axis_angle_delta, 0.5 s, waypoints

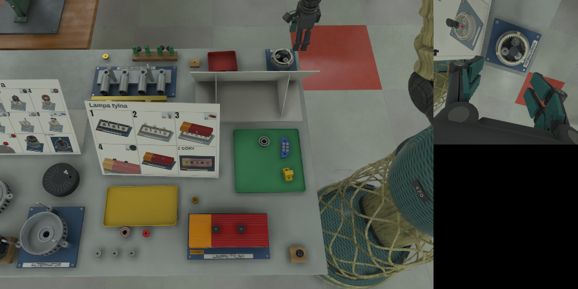R 225 -678 158, 1 0 -100, -29 -96 0, 80. Base. Camera 789 74 1146, -12 -39 -91, -95 31 0

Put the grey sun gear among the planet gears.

done
